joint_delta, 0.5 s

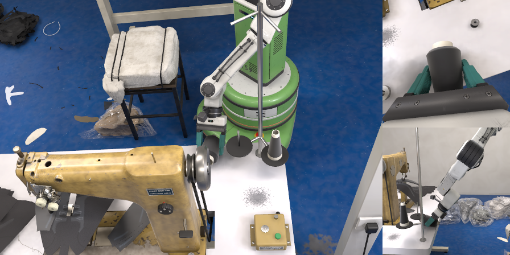R joints -117 69 142 109 7 -39 91, 528 313 29, 54 36 -76, 56 -83 0, 68. Torso joints 574. Camera 1032 990 1230, -34 -52 -78, -73 67 -13

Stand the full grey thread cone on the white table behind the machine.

R502526483546459476510494
